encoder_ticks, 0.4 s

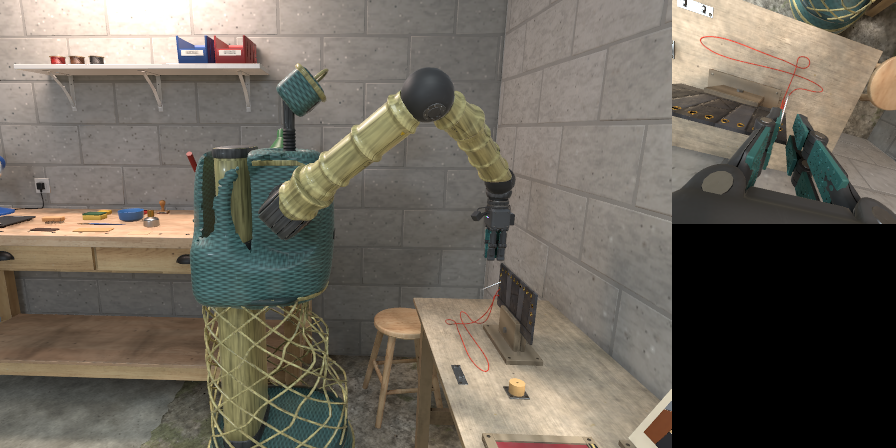R joints 135 28 41 108 -56 -59 53, 708 -123 950, 1 1 -100, 0 100 1, 18. Torso joints 545. Base. Camera 265 -1426 1326, -4 98 -22, 100 4 0
3579,2367,2510,3274,1410,1373,2655,18,545,0,0,2048

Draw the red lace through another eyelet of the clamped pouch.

3552,2358,2487,3300,1372,1426,2687,18,545,0,0,2048
